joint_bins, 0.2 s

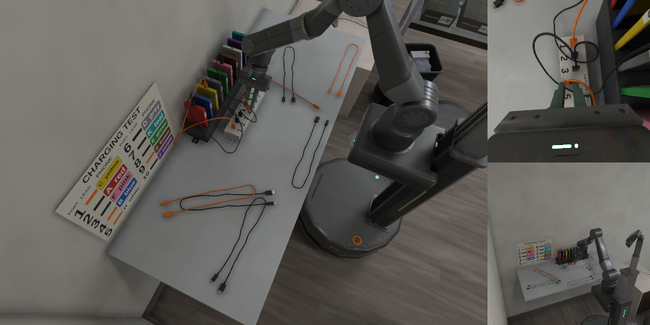R joints -7 47 78 36 57 -105, 586 126 68, -1 50 -87, 100 2 0, 15. Torso joints 485. Base. Camera 289 785 991, 20 -41 -89, -90 -44 0

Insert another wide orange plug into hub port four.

128 131 122 127 131 130 0 128 128 128 128
